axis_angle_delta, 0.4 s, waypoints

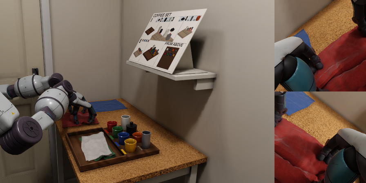R 665 3 21, 2 0 -100, 100 -7 2, 54, tips 22 21 154, 30 96 155, 6 96 154. L 690 182 22, 5 -1 -100, -97 23 -5, 52, tips 22 -24 153, 30 -96 155, 6 -96 155. Base. Camera 190 -1264 570, 55 80 -26, 83 -56 4

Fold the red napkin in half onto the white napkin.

right position: 0.0 -0.1 -0.3; rotation: -0.44 -0.89 0.09 0.5; gripper: 4.5; thumb: 0.0 0.4 0.0; index: 0.0 -0.6 0.0; middle: 0.0 -0.5 0.0
left position: -0.1 0.1 -0.5; rotation: 0.44 -0.85 -0.30 0.2; gripper: 4.4; thumb: -0.1 -0.3 0.0; index: 0.0 0.6 0.0; middle: 0.0 0.6 0.0
base: 0.0 0.0 0.0
